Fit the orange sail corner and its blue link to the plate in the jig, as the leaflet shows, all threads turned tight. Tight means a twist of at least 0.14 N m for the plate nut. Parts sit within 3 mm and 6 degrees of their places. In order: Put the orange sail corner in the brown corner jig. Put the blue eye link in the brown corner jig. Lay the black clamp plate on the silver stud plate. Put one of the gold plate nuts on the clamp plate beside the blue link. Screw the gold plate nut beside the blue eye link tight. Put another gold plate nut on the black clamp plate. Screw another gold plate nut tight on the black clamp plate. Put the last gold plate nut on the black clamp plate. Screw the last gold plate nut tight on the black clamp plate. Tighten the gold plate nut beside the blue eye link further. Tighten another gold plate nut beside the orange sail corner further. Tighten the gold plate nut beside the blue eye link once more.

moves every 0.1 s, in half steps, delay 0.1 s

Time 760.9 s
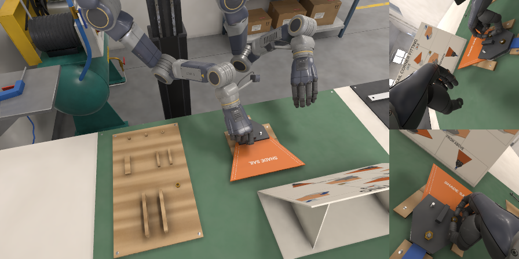C552 R537671375513599503551496414004t518533606i518561607m507543568r490540561l478539555e463653444 L584650399525593471533520592030t515476625i521431626m504431625r488430622l473428609e547661475

R500500500491446498500t501515492i502488493m500500497r500500497l501501498
R500498500498484498500t501513494i502489494m500500497r500500497
R498500502504530499500t501513493m500500497r500500497l501500498
R498500502510568500500m500500497r500500497l500500498
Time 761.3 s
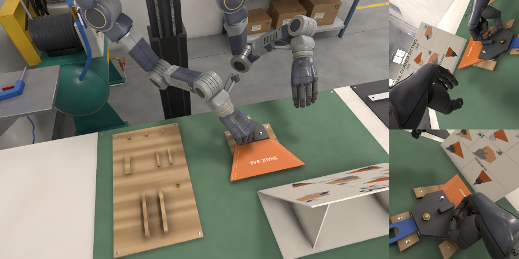C552 R537671375513599503575492435001t518535606i518560607m507543569r490541561l479540556e463654442 L584650399525593471533520592030t515476625i521431626m504431625r488430622l473428609e547661475

R499500504513590502500t500512494l500500498
R499500504513602504500t500511494i502490495m500500497r500501497l500500498
R499500504513600504500t500510494i502491495m500500497l500501498
R498500502511588502500t500508496i501494497m500500498
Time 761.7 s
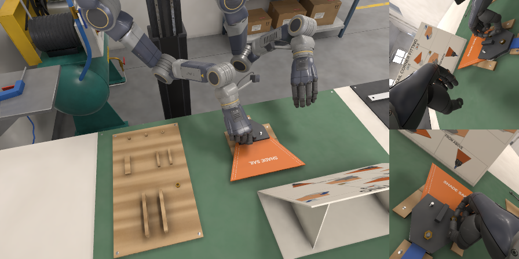C552 R536671376514599503523500403001t518536606i518560607m507543566r491541558l479540553e468650448 L584650399525593471533520592030t515476625i521431626m504431625r488430622l473428609e547661475

R498500502506554501500t500503499i500498499m500500501r500499501l500500501
R498500500502516500500t501500500i500501500r500499501
R498500498498472498500t501498500i500502500e487512507
R498500498492434500500t501497500i500503500
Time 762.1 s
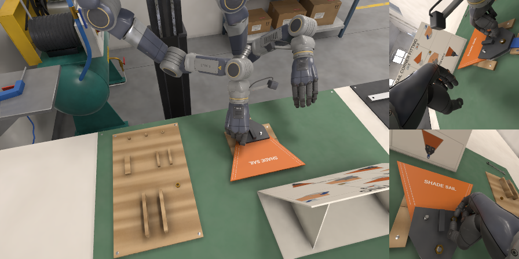C552 R537671376514599503486505401002t518535607i518560607m507543566r491540558l479540553e474645449 L584650399525593471533520592030t515476625i521431626m504431625r488430622l473428609e547661475

R498500498487410498500
R498500498487400496500t499500500i500497501m499500508r499500508l500499506
R498498498487404496500t499505498i500496499r499500507l500499505
R498498500487416496500t500513494i502490495m500500504r500500504l500500502
